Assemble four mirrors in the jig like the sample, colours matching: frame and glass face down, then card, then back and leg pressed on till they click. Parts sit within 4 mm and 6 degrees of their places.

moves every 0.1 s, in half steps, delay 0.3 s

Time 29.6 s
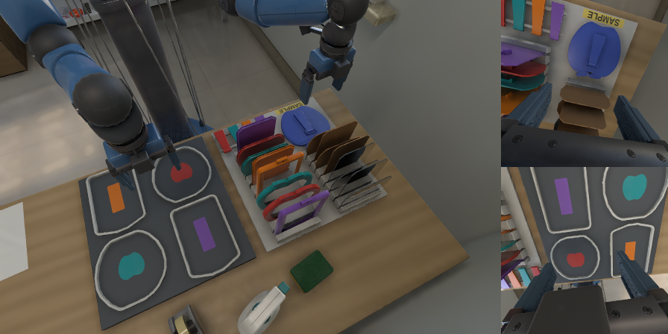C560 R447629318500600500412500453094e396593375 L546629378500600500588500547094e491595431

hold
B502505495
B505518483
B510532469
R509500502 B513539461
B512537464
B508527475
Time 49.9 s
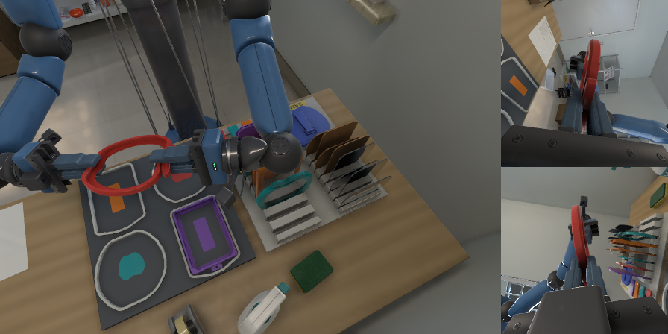C560 R428608313599489500511594468011e381599390 L455605312401511500489406532013e498575387

hold
hold
hold
R499500502 L503500500
R492500501 L516498499
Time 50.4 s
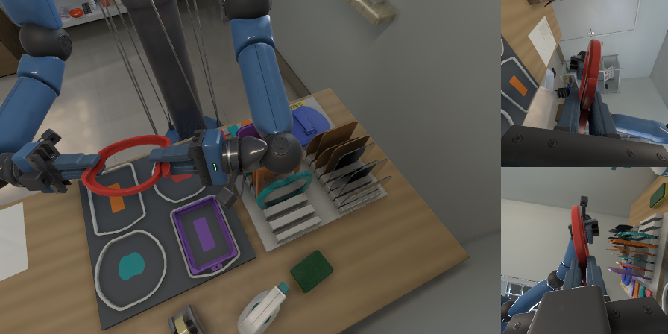C560 R428608313599489500511594468011e381599390 L455605312401511500489406532026e498575387

R486502499 L533500500498500496500
R480502500 L548510499491502483500
R480504500502502504500 L562520494482504471500
R497512500512504514500 L570530491474506458500
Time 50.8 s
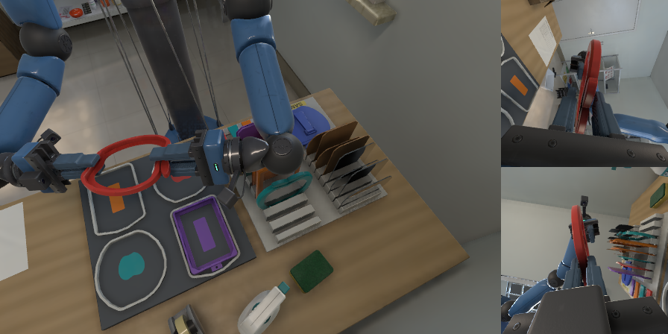C560 R427608313599489500511594468011e381599390 L456605312401511500489406532026e499574387

R520520503522506524500 L574538489470508447500
R542530507531512536500 L576540490468512443500
R557538511537520543500 L580538491468514440500
R559540515539528545500 L582538495470518440500
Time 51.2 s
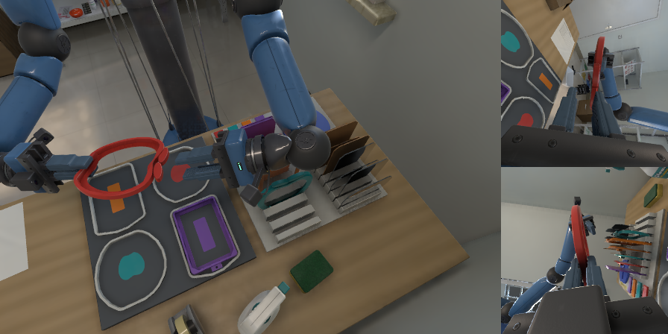C560 R424610312600494498506596472011e380599391 L469610311405532500471415544026e504572386

R554542521538534542500 L581538499475520441500
R547542528535540539500 L581538506478522440500
R538542536532546537500 L585538514482524438500
R529542545529550532500 L587540528489528439500
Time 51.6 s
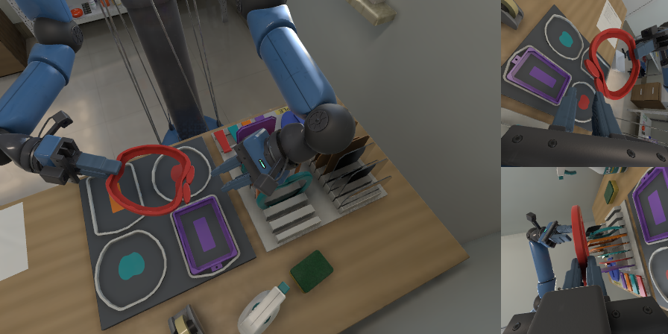C560 R436618314596526487474596500011e384601402 L487618309428569497446447566026e505573387

R520542553524552528500 L586542538495530441500
R511540558516550525500 L580542546500528447500
R504538561510546520500 L569536548504524455500
R498540562503542515500 L545524537504516468500
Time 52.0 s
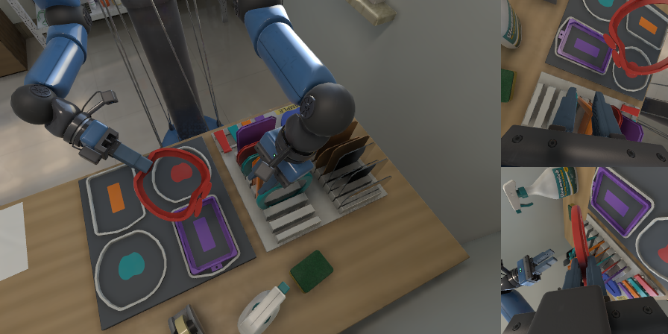C560 R445628322576557468455581536011e383601419 L506627312465593495445483582026e503577391

R493542562499538512500 L523514520503508482500
R490542560495532506500 L507506508503504492500
R489542557490528503500 L500502503
R488544552486522502500 L499500502500500500500
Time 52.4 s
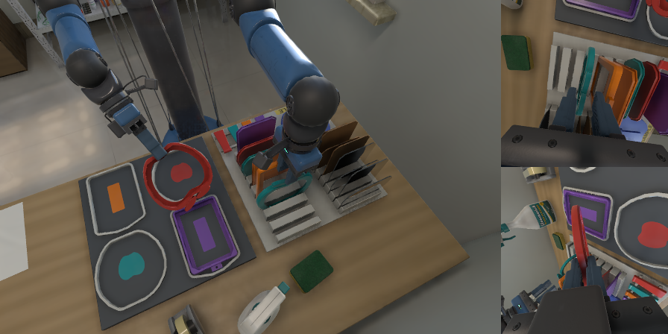C560 R446637335550570450459571558011e372599431 L521634321497600499457499590026e501583397

R488540546484516498500 L500500500
R491532536485512496500
R493522525490508497500
R496510512
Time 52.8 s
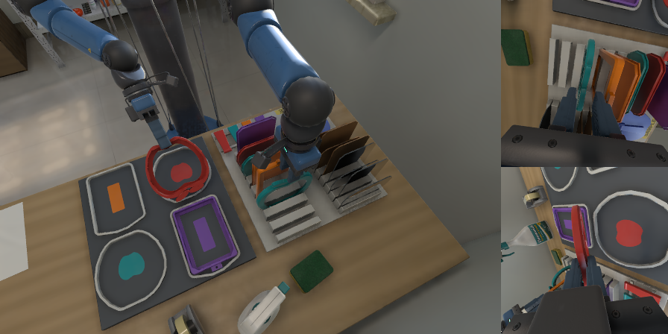C560 R444646348536568436469574560011e358596430 L522635322500600500459500591026e500583398

hold
hold
hold
R500504500 L499516502
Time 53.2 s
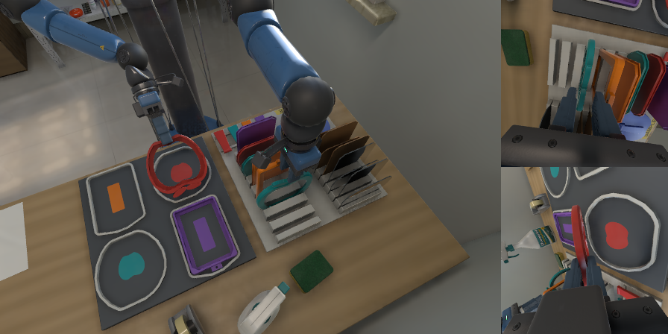C560 R443651354533562428474579556011e352595426 L522635322500600500459500591026e500583398

R500510500 L499532502
R501516498 L500548500
R503518500 L500556500
R502516501498502499500 L500550500
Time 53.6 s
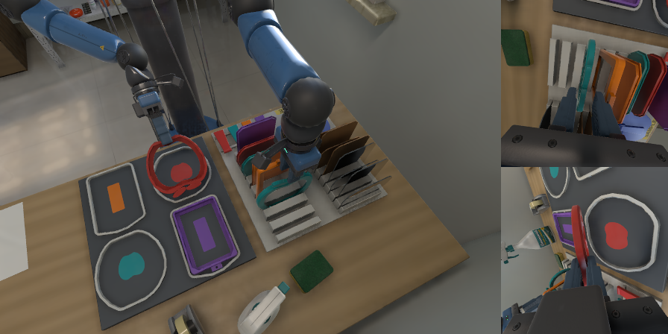C560 R443652354533562429474579556011e352595426 L522636322500600500459500591026e500584398

R500512500 L500538500
L500522500
R499500502500500500531 L500508500498500499474
R499500502
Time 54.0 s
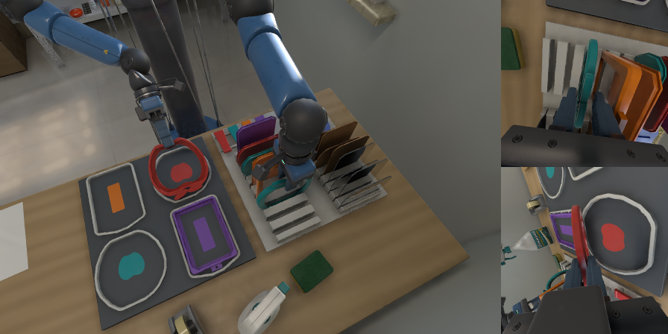C560 R443655354533561428475579556011e353595425 L522647322500600501459499591026e500584398

L499500502
hold
hold
hold
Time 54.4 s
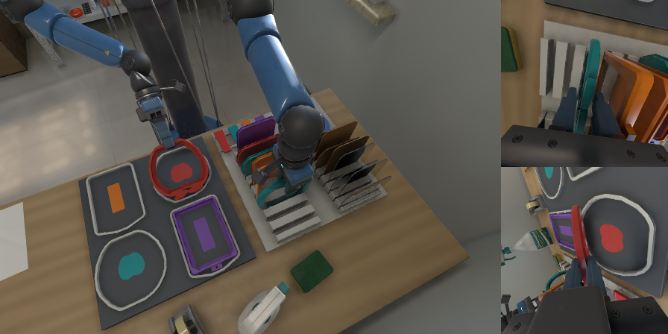C560 R443656354533561428475579556011e354595425 L522650322500600500459500591026e500584398

hold
hold
R500502500502500501500 L500498500
R498512506506500505500 L500482500
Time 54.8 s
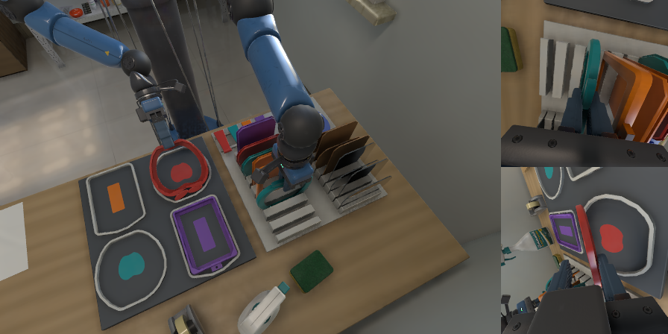C560 R443656354533561428475579556042e354595425 L522650322500600500459500591013e500584398

R496528509512500507500 L498460499500500503500
R495544514520500507500 L489438494496500512500
R493554515524500511500 L477420490490500523500
R495552514524500511500 L462410484482500539500
